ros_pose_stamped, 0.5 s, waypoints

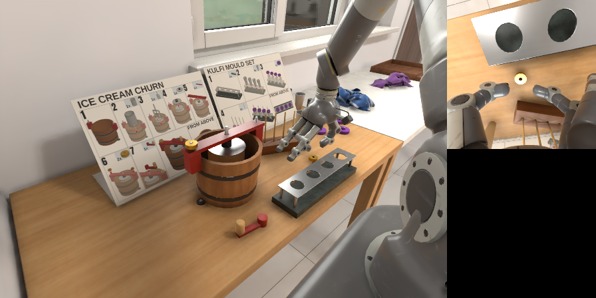R 446 -476 53, 0 1 -100, 29 96 0, 42, tips 0 -34 158, 30 124 157, 0 31 160, -30 124 157. Camera 102 248 503, 63 -57 -52, -67 -74 -1
pose: {position: {x: 0.4465, y: -0.4762, z: 0.0531}, orientation: {x: -0.148, y: -0.989, z: -0.003, w: 0.003}}
gripper: {position: 0.0421}
thumb: {thumb_x: 0.0000, thumb_y: -0.0341, thumb_z: 0.1578}
index: {index_x: 0.0303, index_y: 0.1243, index_z: 0.1572}
middle: {middle_x: 0.0000, middle_y: 0.0313, middle_z: 0.1599}
ring: {ring_x: -0.0303, ring_y: 0.1245, ring_z: 0.1571}

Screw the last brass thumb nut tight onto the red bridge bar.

pose: {position: {x: 0.4470, y: -0.4760, z: 0.0053}, orientation: {x: -0.147, y: -0.989, z: -0.001, w: 0.000}}
gripper: {position: 0.0419}
thumb: {thumb_x: 0.0000, thumb_y: -0.0340, thumb_z: 0.1578}
index: {index_x: 0.0303, index_y: 0.1246, index_z: 0.1577}
middle: {middle_x: 0.0000, middle_y: 0.0311, middle_z: 0.1594}
ring: {ring_x: -0.0303, ring_y: 0.1245, ring_z: 0.1570}
